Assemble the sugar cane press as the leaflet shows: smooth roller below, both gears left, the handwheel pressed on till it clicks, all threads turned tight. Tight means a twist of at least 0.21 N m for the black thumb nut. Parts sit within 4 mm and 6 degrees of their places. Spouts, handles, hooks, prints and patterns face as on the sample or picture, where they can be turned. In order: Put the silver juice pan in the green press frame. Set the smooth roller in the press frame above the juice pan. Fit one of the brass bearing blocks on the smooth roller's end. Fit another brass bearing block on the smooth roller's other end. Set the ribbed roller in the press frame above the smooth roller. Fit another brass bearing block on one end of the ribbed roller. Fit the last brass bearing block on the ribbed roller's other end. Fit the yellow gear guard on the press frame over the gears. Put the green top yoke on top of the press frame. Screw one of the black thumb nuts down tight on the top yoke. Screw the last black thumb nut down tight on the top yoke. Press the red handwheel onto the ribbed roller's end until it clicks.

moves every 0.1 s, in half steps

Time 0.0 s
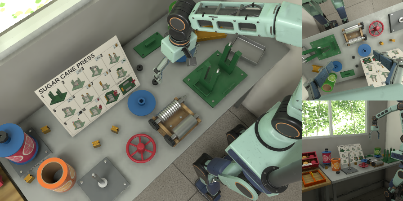C567 R523714371499600500423500436138e598618333

R500500500500500500460
R507496513500506500460
R516488532500516500460
R528502553500524500460
R536528570500526500460
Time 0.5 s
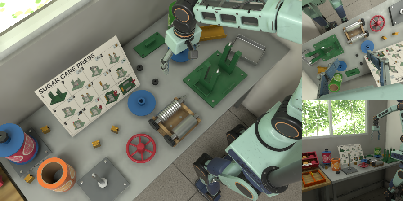C567 R528714379499600500415500447096e598618334

R540548580500526500460
R543552583500526500460
R545550582500526500460
R546552580501526499462
R546552580501526499500
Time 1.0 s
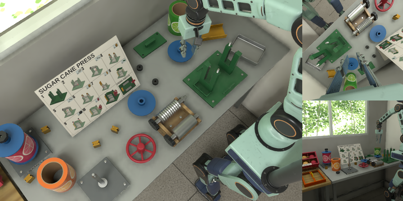C567 R540729402500600500405500470024e594620343

R549550578501526501500
R553550576501526501500
R555552572501526499500
R558552569501526499500
R562552568503526500500
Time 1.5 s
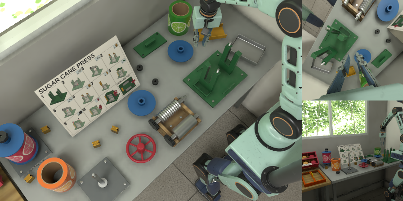C567 R555743423500600500400500495022e590626356

R566552564501526501500
R568552560500526500500
R569550558501526499500
R574550554501526499500
R575550550501526501500
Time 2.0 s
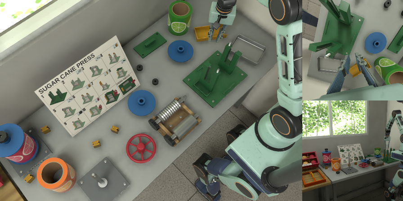C567 R573756437500600500401500517022e590633370

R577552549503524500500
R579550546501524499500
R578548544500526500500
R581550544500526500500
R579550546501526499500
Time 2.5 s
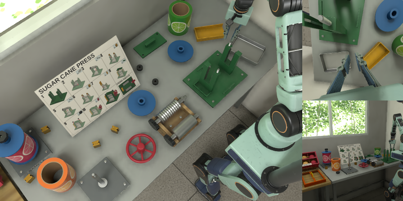C567 R597771452500600499410500543022e596643384

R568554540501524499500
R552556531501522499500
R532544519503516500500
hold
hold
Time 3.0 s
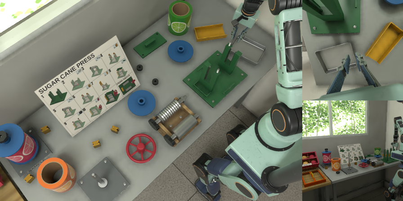C567 R607782457500600500417500555022e600652394

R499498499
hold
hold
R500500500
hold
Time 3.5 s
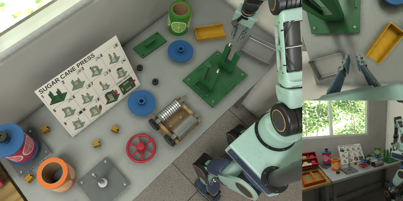C567 R607782457500600501416500555022e599652393

R517490500
R541472502
R559482504
R562512504
R547526503
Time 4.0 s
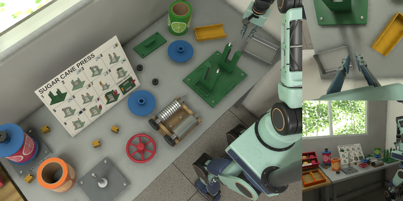C567 R619780458500600500416500555022e605651394

hold
R503502500
R499500501499498499500
R500500500
R500500500500500500500
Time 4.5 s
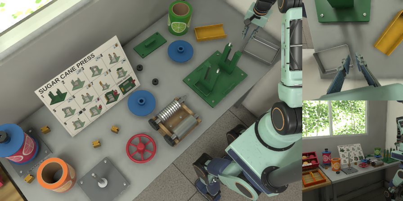C567 R620781458500600500416500554022e607653395

R507512499
R516534499
R517546500
R508544500
R503532500
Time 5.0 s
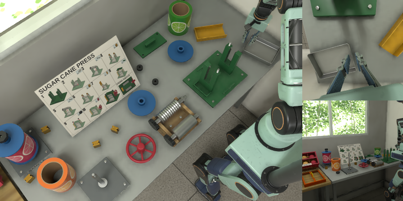C567 R623791458500600500416500554022e609657399

R500518500
R501506501
hold
R500500500
R500500500500500500478
hold
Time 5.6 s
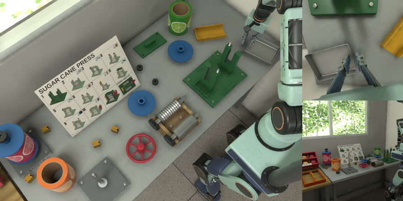C567 R623792458500600500416500554019e609659400

hold
hold
hold
hold
R500492500
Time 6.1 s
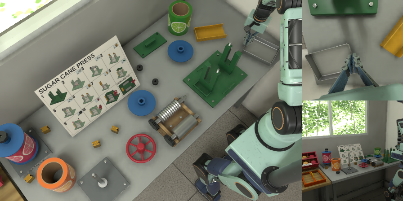C567 R623792458500600500416500554002e609659400

R500464500
R500430500500502500500
R500406500500504500500
R499400499499506499500
R499398499499506499500
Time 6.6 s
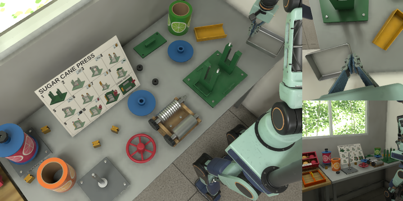C567 R623771458500600501418499557002e608648392

R496398498499506499500
R489398494499506499500
R479402487499506499500
R465412478499506499500
R451420469499508499500
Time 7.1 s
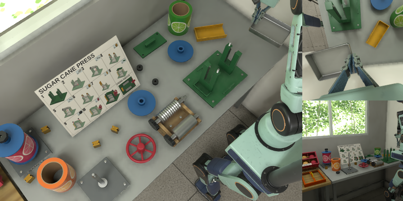C567 R619747455500600501421500562002e605636378

R436434459499508501500
R426450451499506501500
R421468448499506499500
R416482447499506499500
R414490447499506499500
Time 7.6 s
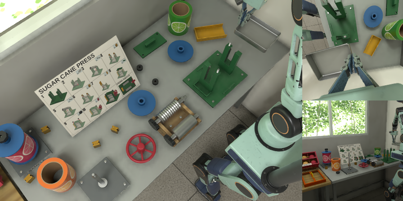C567 R596734440500600501426499568002e600626363

R414494444
R414498444497504500500
R415500446499506501500
R416508447499506501500
R422522450499506499500
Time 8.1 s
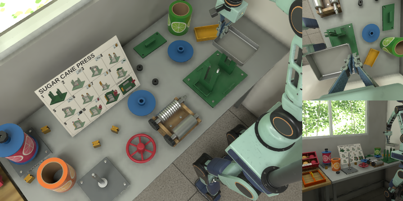C567 R572735425500600501430499571002e595623353

R444546465499506499500
R471560481500506500500
R490540493
R497512497
hold
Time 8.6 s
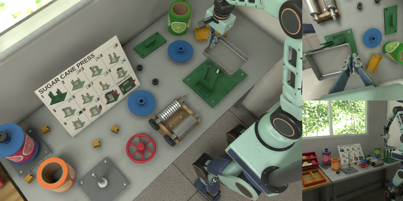C567 R566745421500600501432499574002e591625354

hold
R500504503497500500500
R500510506
R500514506
R499514501
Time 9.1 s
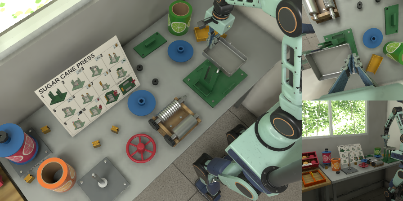C567 R566747422500600500432500574002e590626356

R500520500
R500528500
R500542500
R501556499
R501572499
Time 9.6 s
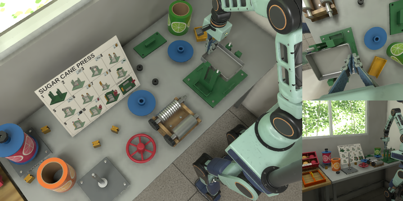C567 R566757422500600500432500574002e586629361

R500582500
R500588500
R500588500
R500582500
R501572499
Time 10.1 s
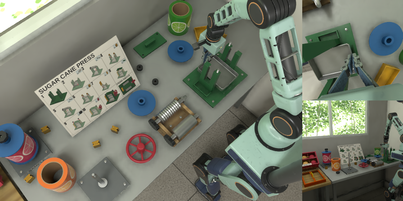C567 R566781423500600500432500574002e579640374

R501548499
R499528499
R500514500
R500508500
hold
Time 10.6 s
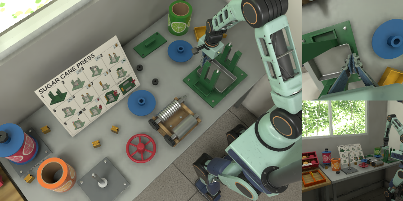C567 R566789423500600500432500574002e578645378

hold
R500502500499500501510
R500502500499500501508
hold
hold
R500480500
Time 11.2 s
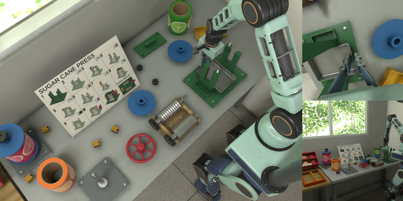C567 R566790423499600499432500574014e578645379

R500446500
R500416500
R500400500
R500394500500500497540
R500392500500500497540
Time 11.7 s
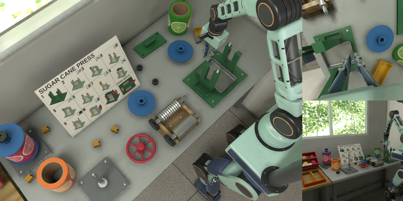C567 R566767423499600500432500574014e583633366

R497392494500500500540
R495394486500500500540
R487404466499500499536
R476424440
R470456419
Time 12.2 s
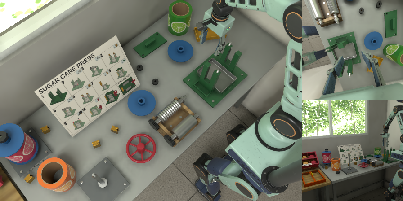C567 R563740415499600500432500574070e593622348

R467492404
R464518401
R464534404
R466542406
R466546406
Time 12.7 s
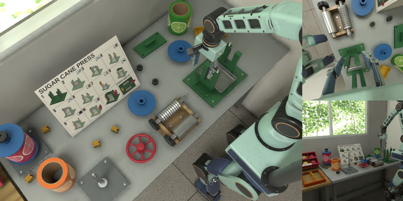C567 R553745388500600500432500574070e596619337

R468546406500500500500
R468546406
R467546407
R466546406
R466546406
